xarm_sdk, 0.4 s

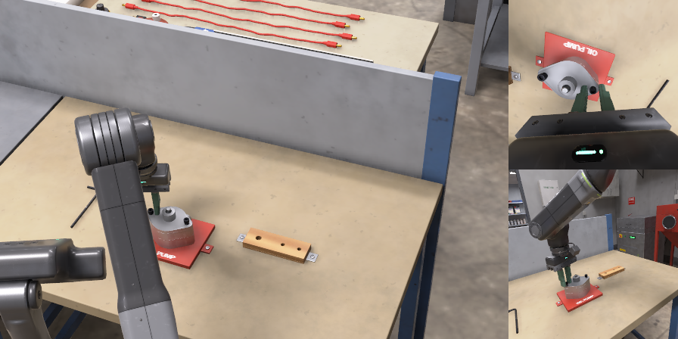R 543 296 86, 0 0 -100, -37 93 0, 21. Base. Camera -619 -512 1443, 67 31 -67, 38 -92 -5
arm.set_servo_cartesian([542.6, 295.9, 86.3, -179.9, 0.0, -158.5])
arm.set_gripper_position(162)
base.move(0.0, 0.0, 0.0)

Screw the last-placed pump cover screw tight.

arm.set_servo_cartesian([542.4, 295.1, 86.8, -179.8, -0.2, -156.1])
arm.set_gripper_position(0)
